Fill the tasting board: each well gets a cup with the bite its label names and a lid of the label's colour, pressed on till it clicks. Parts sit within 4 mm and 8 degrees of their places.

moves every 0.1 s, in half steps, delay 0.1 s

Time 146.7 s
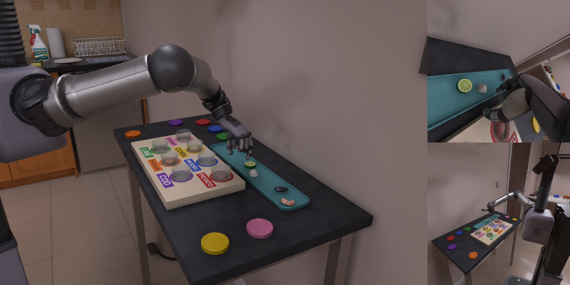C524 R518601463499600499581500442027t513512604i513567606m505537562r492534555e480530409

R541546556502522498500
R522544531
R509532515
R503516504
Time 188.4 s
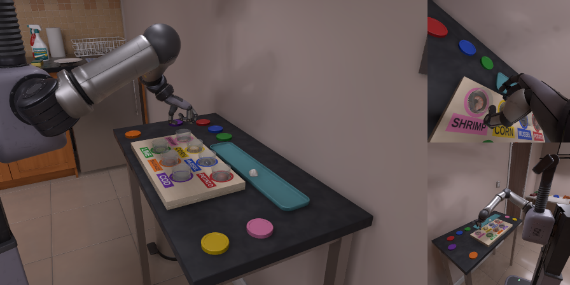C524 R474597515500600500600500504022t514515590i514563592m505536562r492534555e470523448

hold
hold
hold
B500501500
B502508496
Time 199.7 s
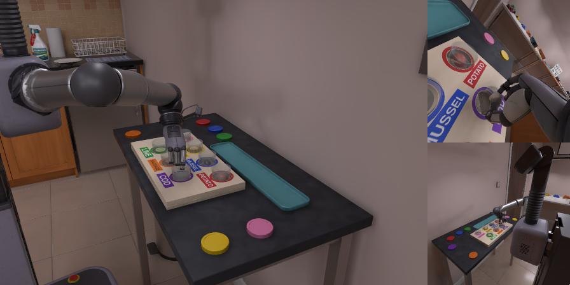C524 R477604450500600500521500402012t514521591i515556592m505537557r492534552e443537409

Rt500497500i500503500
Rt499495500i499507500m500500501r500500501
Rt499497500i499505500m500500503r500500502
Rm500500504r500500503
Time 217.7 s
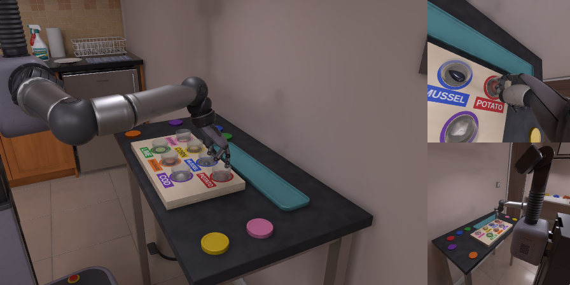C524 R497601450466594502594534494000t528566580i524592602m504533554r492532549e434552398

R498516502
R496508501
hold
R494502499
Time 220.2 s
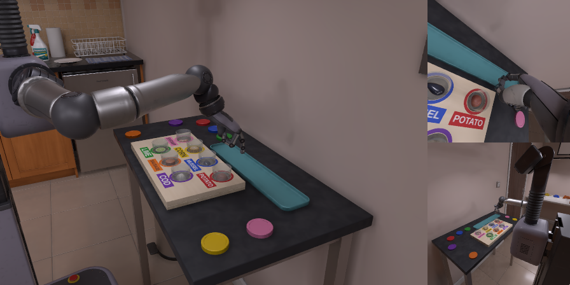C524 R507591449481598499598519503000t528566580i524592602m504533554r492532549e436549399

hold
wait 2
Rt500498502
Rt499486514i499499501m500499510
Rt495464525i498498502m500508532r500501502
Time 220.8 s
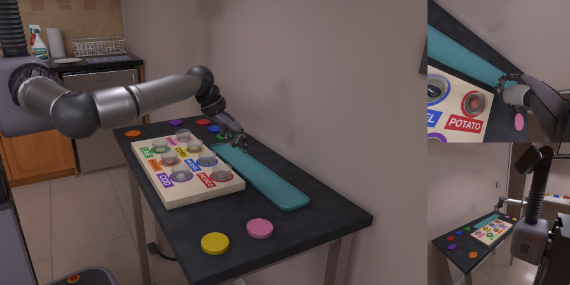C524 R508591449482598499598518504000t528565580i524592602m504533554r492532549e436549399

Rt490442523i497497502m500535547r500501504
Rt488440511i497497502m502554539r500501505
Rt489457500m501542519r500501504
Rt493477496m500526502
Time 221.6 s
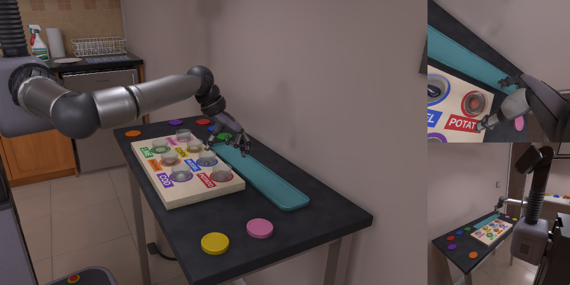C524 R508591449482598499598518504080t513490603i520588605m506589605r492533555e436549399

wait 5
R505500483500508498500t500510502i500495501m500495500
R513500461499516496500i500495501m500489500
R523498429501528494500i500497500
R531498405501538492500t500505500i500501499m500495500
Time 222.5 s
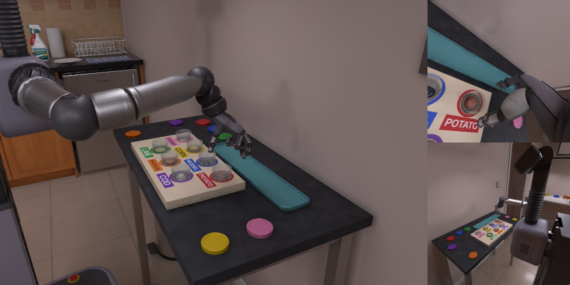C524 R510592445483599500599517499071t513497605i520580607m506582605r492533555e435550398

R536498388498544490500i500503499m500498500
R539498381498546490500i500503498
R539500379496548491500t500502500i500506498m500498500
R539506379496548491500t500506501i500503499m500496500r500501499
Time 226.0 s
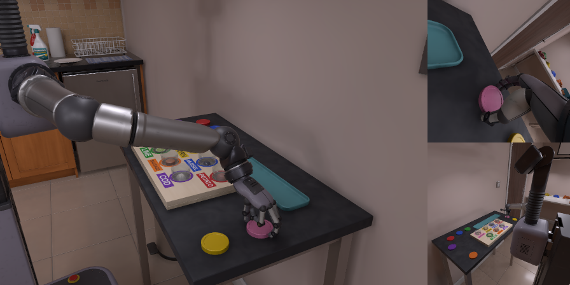C524 R526615399500600500573500431057t513505605i520575605m505574605r492534556e437551400

Rt500499500i500495500m500500501
Rt500502500i500499500m500499500
Rt500507500i500498500m500497500r500500499
Rt500513500i500497500m500495499r500500497
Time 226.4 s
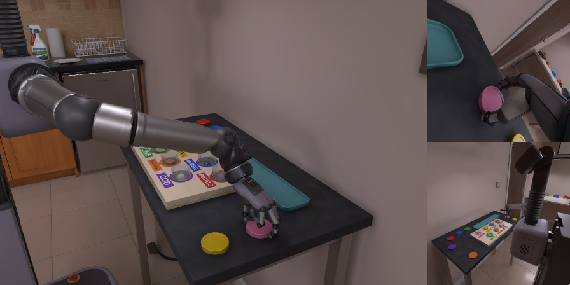C524 R526615399500600500573500431055t513504604i520572605m505573605r492534556e437551400

Rt501513499i500495500m500494499
R498484502i499494500m500493499
R497462505r500500498
R492432522500496500500r500500498
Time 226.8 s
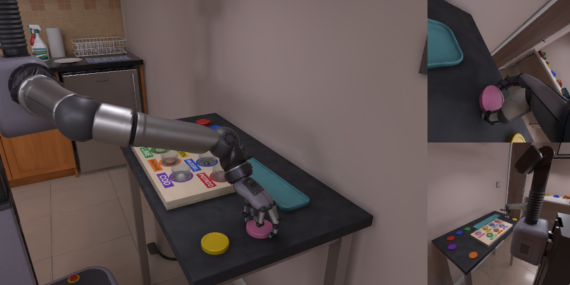C524 R526615399500600500572500431053t513507604i520572605m505572605r492534553e437551400

R481408542500492500500r500500498
R466406571500490500500
R455420598500488500500t500512500r500500498
R446446616500488500500
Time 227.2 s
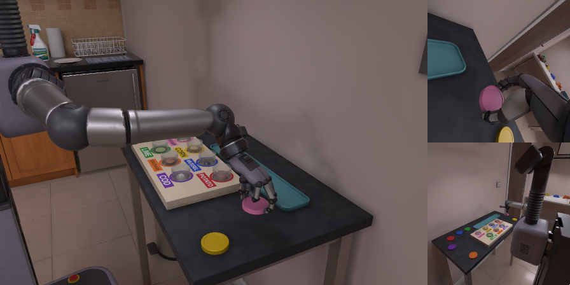C524 R523602406500600500575500434053t513507604i520572605m505572605r492534551e433554397

R442468627500488500500
R441484631500488500500r500501498
R440492635500488500500
R440496635500488500500
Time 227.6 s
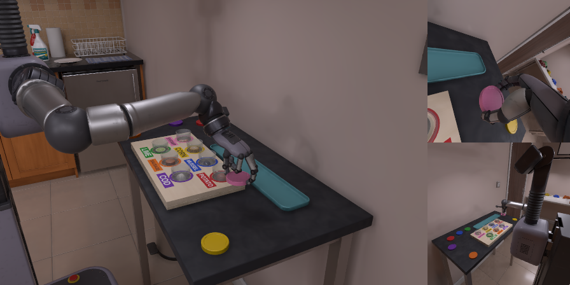C524 R514597426500600500579500439053t513507605i520572605m505572605r492534548e432556396

R440498635500488500500
R439500633500488502500r500501499
R438500636500486502500
R438500636500486502500
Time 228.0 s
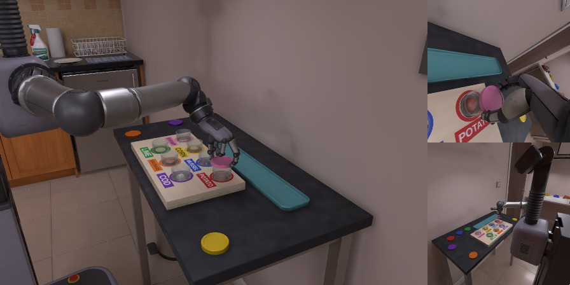C524 R505596447500600500583499444053t513507605i520572605m505572605r492535547e437548400

R438500636502488500500
R440500635502488500500
R440498635502488502500
R438498636500488502500
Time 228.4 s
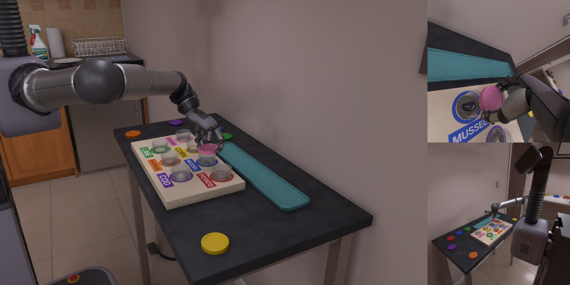C524 R495596469501600500587499450053t513507605i520572605m505572605r492536547e444536410

R438498636500488502500e543454610
R438500636500486500500
R438500636500486500500
R438500636500486500500
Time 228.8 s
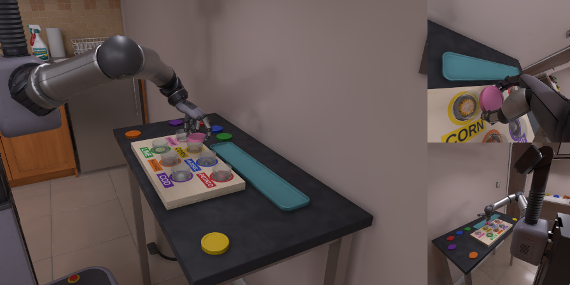C524 R486596490500600500590500456053t513507605i520572605m505572605r492536547e452527428

R437500634502488502500
R443500622502490502500
R452502602502490500500
R466506571
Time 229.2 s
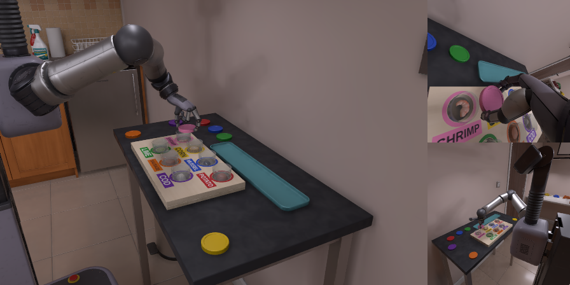C524 R477597510500600500593500462053t513507605i520572605m505572605r492536547e455523447

R479512540500496500500
hold
R495506505
R498502500
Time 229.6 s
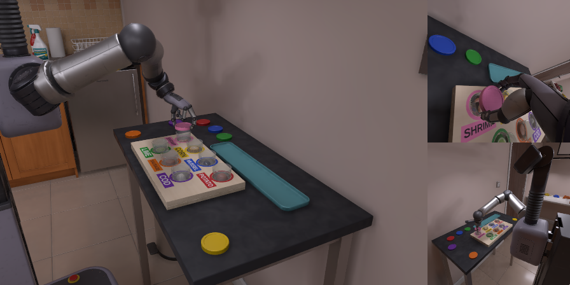C524 R474598517500600500593500464053t513507605i520572605m505572605r492536547e455523456

hold
hold
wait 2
R496508503
R495518505
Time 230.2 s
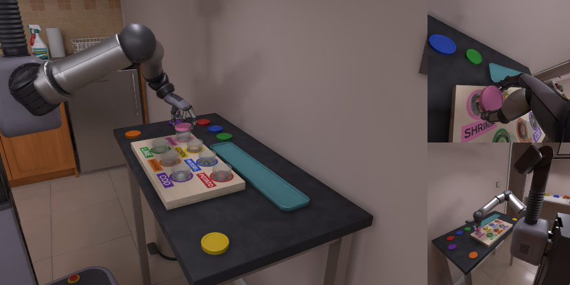C524 R474598517500600500593500464053t513507605i520572605m505572605r492536547e455523457

R495522505
R494518503
R496510501
hold
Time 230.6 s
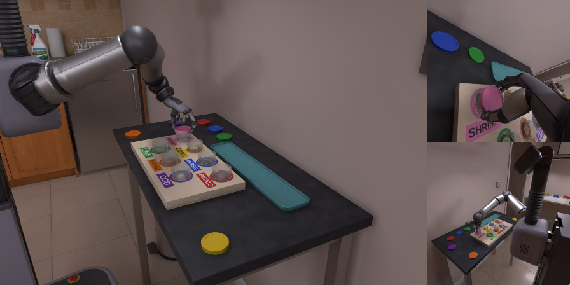C524 R473602517500600500593500464053t513507605i520572605m505572605r492536547e455524458

hold
hold
R498500500
R498504500
R498506500
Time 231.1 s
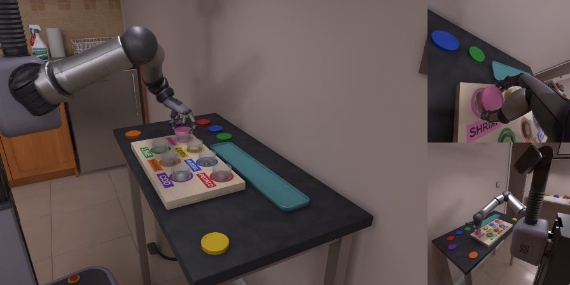C524 R473602517500600500593500464053t513507605i520572605m505572605r492536547e455525458

R498506502
hold
hold
R498500500
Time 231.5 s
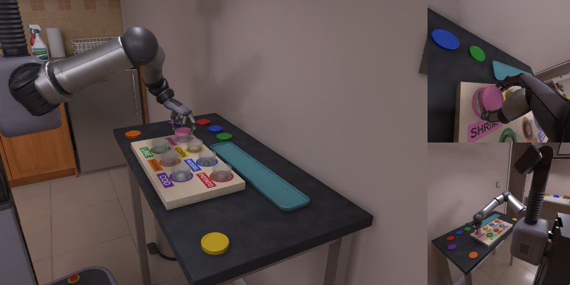C524 R473603517500600500593500464053t513507605i520572605m505572605r492536547e455525458

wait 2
R498498500t500506500i500497500m500497500
R498496500t499500500i500499500m500499500
Rt500499500i500502500m500502500
R498492500t500498500i500503500m500503500
R498484500t500497500i500504500m500504500
R498476500t500499500i500496500m500495500r500498509
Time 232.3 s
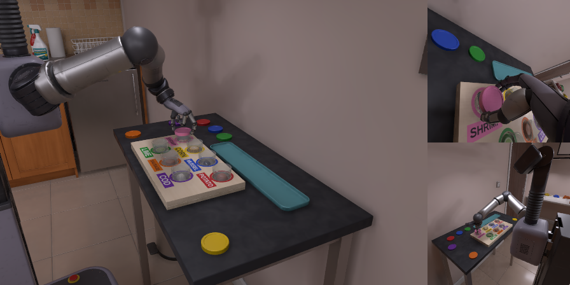C524 R473603517500600500593500464057t512505605i520574605m505574605r492536547e455525458

R498476500i500488500m500488500
R498482500t500499500m500488500
Rt500501500i500500499m500499500
R498496500t501509500i500501500m500500499r500500499
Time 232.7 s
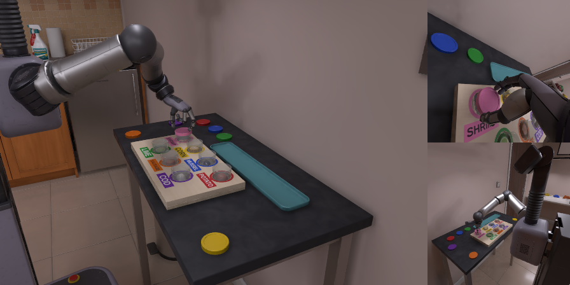C524 R473600517500600500593500464049t512503605i520565606m505565605r492534555e455523457

R498500500t500502500i500496500m500496500r499500500
R498502500t500509500i500495500m500495500
R498504500t500510500i500495500m500496500r500500501
Rt500505500i500499500m500499500
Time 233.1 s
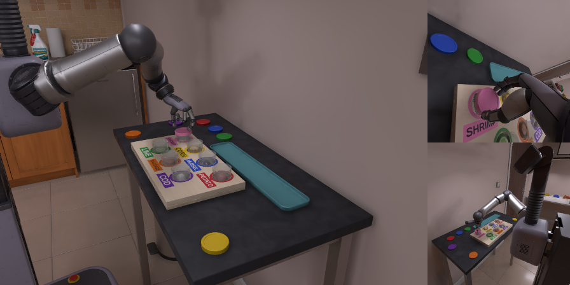C524 R473599517500600500593500464042t513508605i520563605m505563605r491534555e455523457

R498502500i500499500m500499500
R498502500t500501500i500499500
R498502500t500507499i500497500m500497500r500500499
R498504500t500502500i500499500m500499500
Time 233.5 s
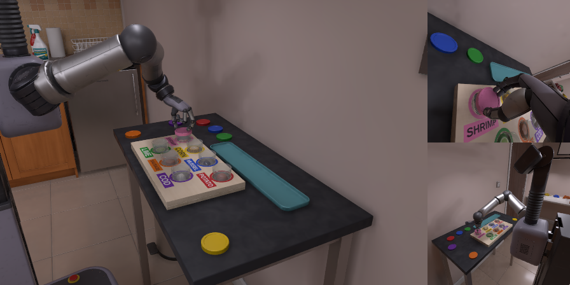C524 R473600517500600500593500464034t513514605i520561605m505561605r492534556e455524457

Rt500506499i500498500m500498500
Rt499500500i500501500m500501500r500500501
Rt499500500r500500501
Rt500499500
Rt500499500i500502500m500501500
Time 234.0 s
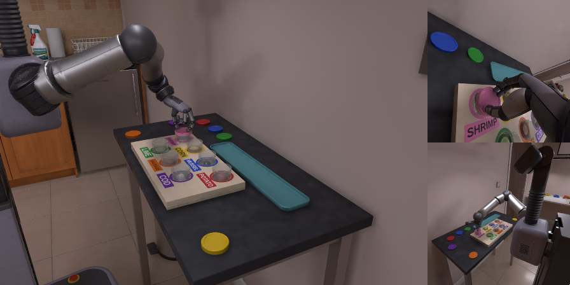C524 R473601517500600500593500464029t512519604i520560605m505560605r492534556e455524457

Rt500498500
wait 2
R498506502
R498514502
R498520500
R498524500t501499501
R498526500
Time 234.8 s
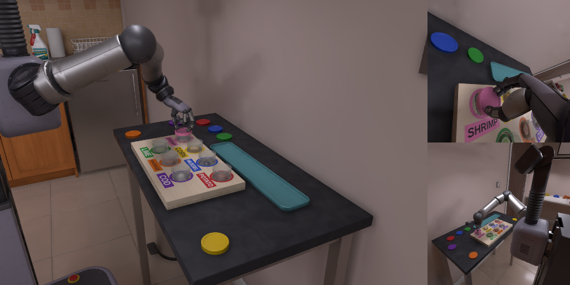C524 R473601517501600500593500464030t512518604i520561605m505561605r492534556e455524458

R498528500
Ri501501501m500501501
hold
hold
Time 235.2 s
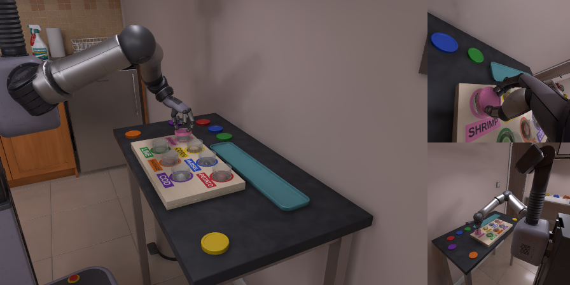C524 R473601517501600501593499464030t513518604i520561605m505561605r492534556e455524458

R500510500e504510497
R502496502t501494500i500505500m500505501
R513484506t501483500i500515500m499515501
R529476515t501476499i500523499m499523500
R563476531i500515499
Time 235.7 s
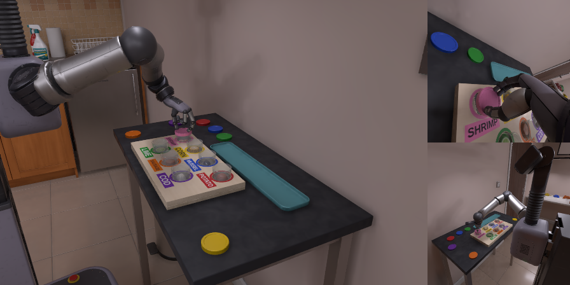C524 R474601517500600500593500464040t513513605i520566606m505566606r492534556e455525457

R594484546t499495499i500504499m500505499
R618494553t499502500i500498500m501497499
R629502560t499504501i500497501m501496500
R629520558
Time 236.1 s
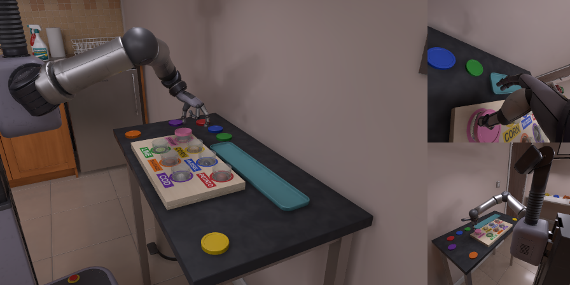C524 R484598522500600500593500464070t513497604i520580605m505581605r492534556e455526462

R618538553502498498500i500499500
R589556541t500501500
R558566528
R529556515
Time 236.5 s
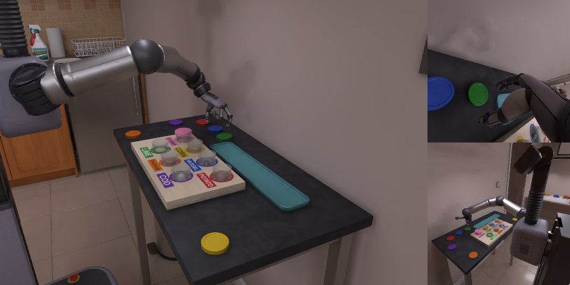C524 R505603532499600500593501465065t512500605i520578605m506578605r492534556e455535473

R509540506
R500522502
R498510500
hold
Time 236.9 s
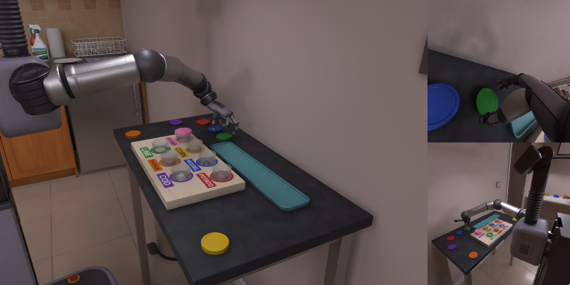C524 R509610533500600500594500465064t512501605i520578605m506578605r492534556e455541477

hold
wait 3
R498500500
R498504500
R498510500
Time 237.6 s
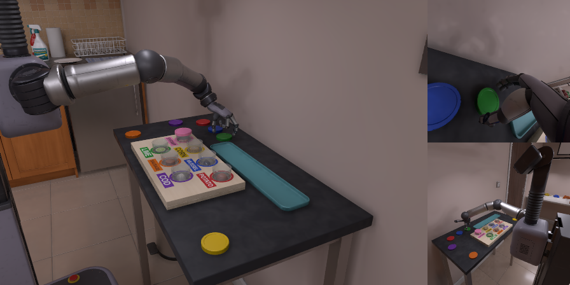C524 R509611533500600500594500465064t512501605i520578605m506578605r492534556e455541477

R498512500
R498514500
R498514500
R496514501t500504500i500494500m500495500
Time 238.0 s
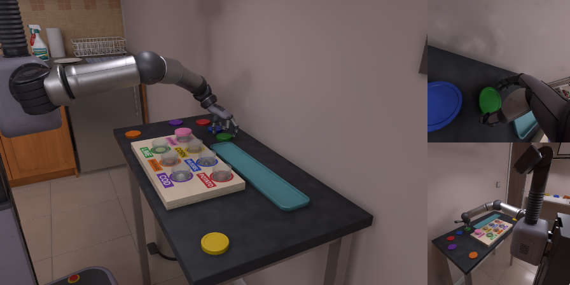C524 R509613533500600500594500465064t512501605i520578605m506578605r492534556e455542477

R498510500
R498506500t500504500i500494500m500495500
Rt500504500i500495500m500495500
Rt500499500i500499500m500495500
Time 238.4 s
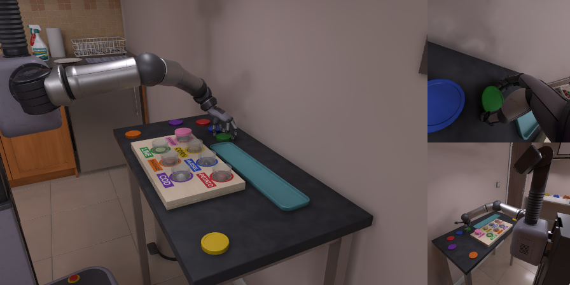C524 R509615533500600500594500465056t513504605i520573605m506574605r492534556e455543478

Rt500499500m499500500
Rt500505500i500498500m500499500r500500499
Rt501511500i499495500m500497500r500500498
Rt501514500i499494500m500495500r500500497
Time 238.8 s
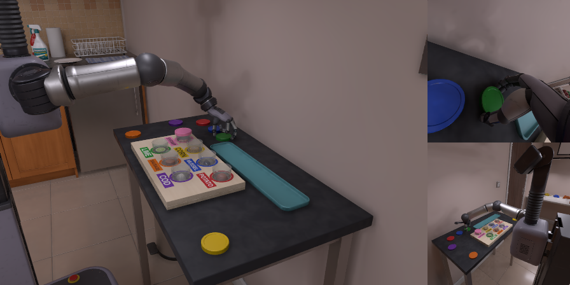C524 R509615533500600500594500465056t512503605i520571605m505572605r492534556e455543478

R496492499t501512500m500495499
R496474499500502500500i500493500m500494499r500500498
R491448494500504500500t500511499r500500498
R475420484500506500500r500500498
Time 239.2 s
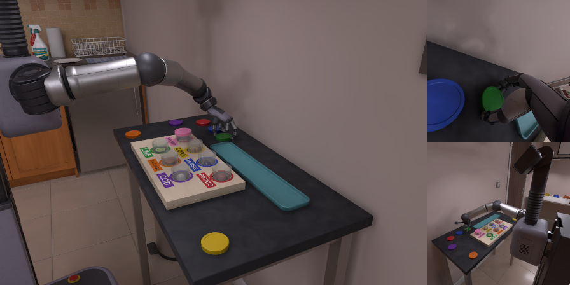C524 R509614533500600500594500465053t513506605i520571605m505572605r492534553e455543478

R453408468500508500500t500512499r500500498
R428414450500510500500
R411434435500510500500r500500498
R397458428500510500500e500448414
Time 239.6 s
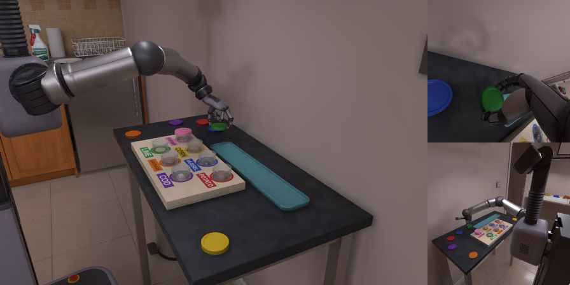C524 R504602529500600500592500461053t512506604i521570605m505572605r492534550e456533471

R390476423498510500500
R387488419498512500500r500501498
R385494420498512500500
R385496418498512502500
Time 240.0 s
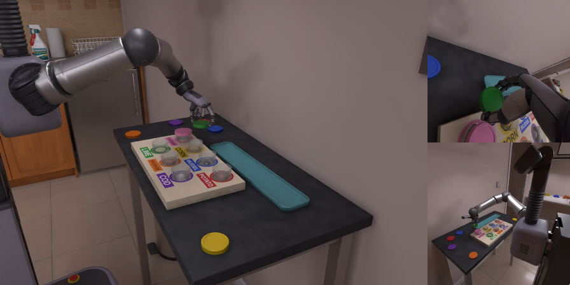C524 R490597519501600500590500457053t512506604i521570605m505572605r492534549e455525458

R385498420500512502500
R385498420500512502500t501512500r500501500
R392500422498510500500e492496447
R406504434498508500500
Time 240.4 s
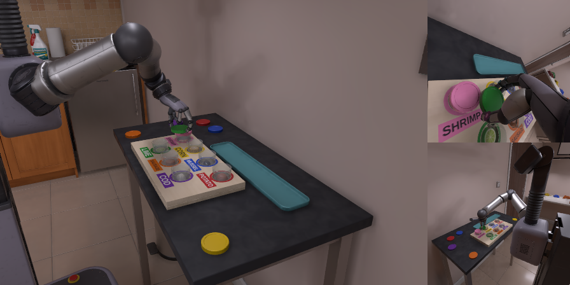C524 R470596505500600501587500450053t512506604i521570605m505572605r492535547e454522447

R430506450498506500500
R456510470
R477512486
hold
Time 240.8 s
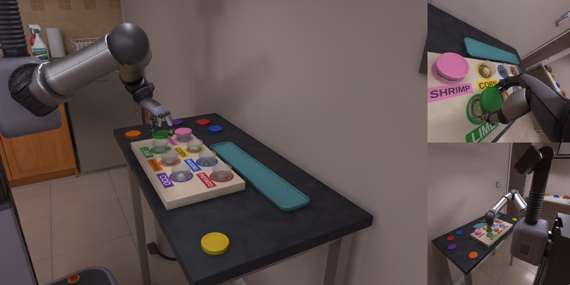C524 R458597495501600500585500447053t512505605i521570605m505572605r492536547e453522442

hold
hold
hold
hold
hold
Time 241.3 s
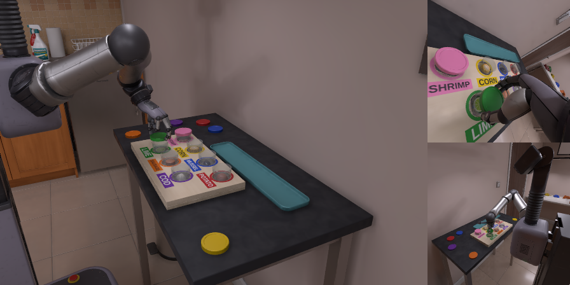C524 R457598495500600500585500447053t512505605i521570605m505572605r492536547e453522442

hold
R499510504
R497520507
R497524507
R497520507
hold
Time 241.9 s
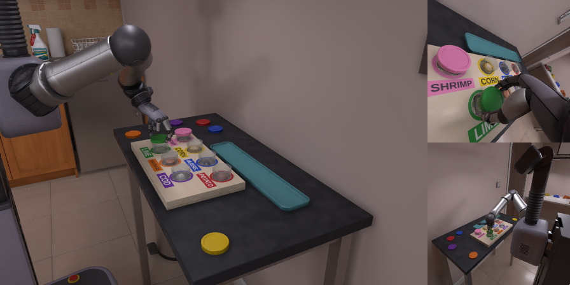C524 R457601495500600500585500447053t512505605i521570605m505572605r492536547e454523444

hold
hold
hold
R498500500
R498504500
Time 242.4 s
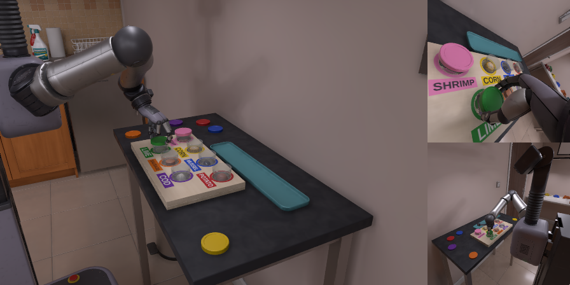C524 R457602496500600500585500447053t512505605i521570605m505572605r492536547e454524445

R498506500
hold
hold
hold
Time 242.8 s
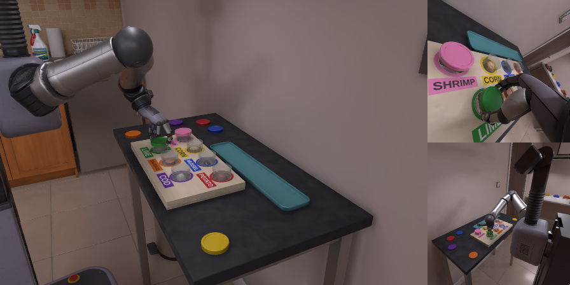C524 R457603496500600500585500447053t512505605i521570605m505572605r492536547e455524445

hold
hold
R500502502
hold
Rt502512500i498493500r500501499
R498498502
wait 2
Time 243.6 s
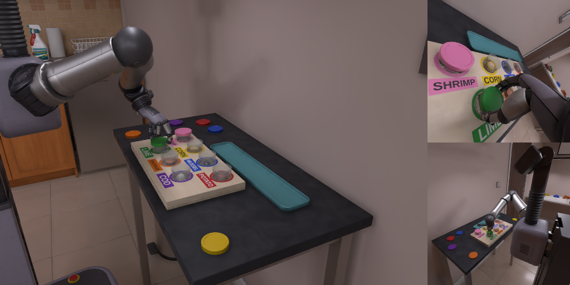C524 R457603496500600500585500447053t513505605i519570606m505571605r492536546e455524445

R498500500
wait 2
R498498502t500509500i500495500m500496500
R498496502t500503500i500499500m500499500
Rt500499500i500501500m500501500
R498492500t500498500i500502500m500502500
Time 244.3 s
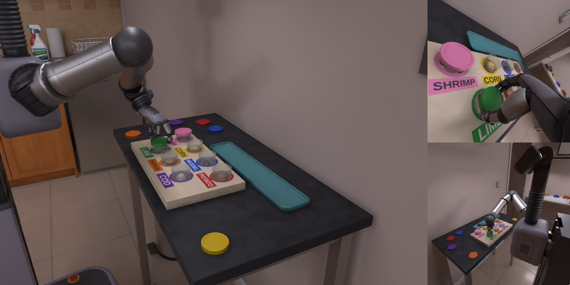C524 R457603496500600500585500447053t513505605i520571606m505572605r492536546e455524445

R496484501t500497500i500503500m500504500
R494476499t499500500i500501500m500496500r500497509
R494476499t499500500i500501500m500488500
R496480499t500499500i500501500
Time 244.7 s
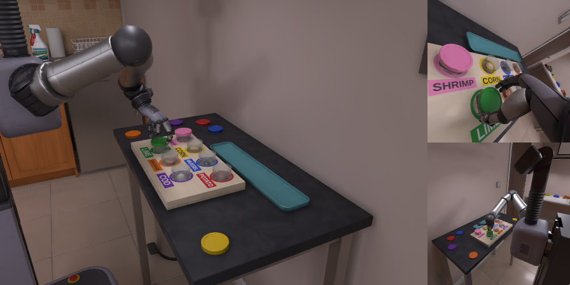C524 R456601496500600500585500447058t513502605i520573606m505574605r492535548e454523444

R498490500t500503500i500499500m500501500
Rt500509500i500495500m500503500r500501499
R498500502t500506500i500494500m500497500r500500501
R498502502t500511500i500489500m500495500r500500501
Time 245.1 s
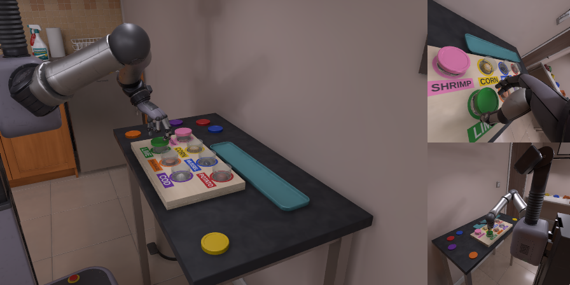C524 R456599495500600500585500447051t513505605i520572606m505567605r492534555e454522443

R498504502t500509500i500496500m500495500r500500501
Rt500504500i500495500
R498504500t500504500i500497500
Rt500502499i500496499m500498499
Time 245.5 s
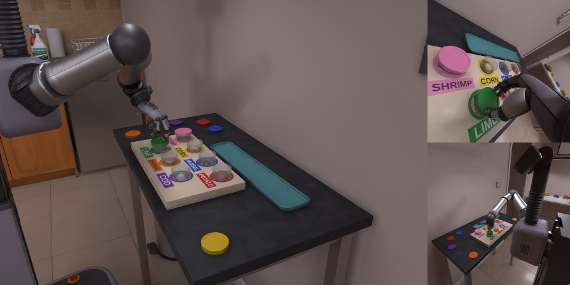C524 R456600495500600500585500447035t513515605i520564606m505562605r492534556e454522444

R498502500t500508499i500495499m500496499r500500498
R498502502t500501500i500499500m501500500r500500499
R498502502m500501500r500500501
Rr500500501
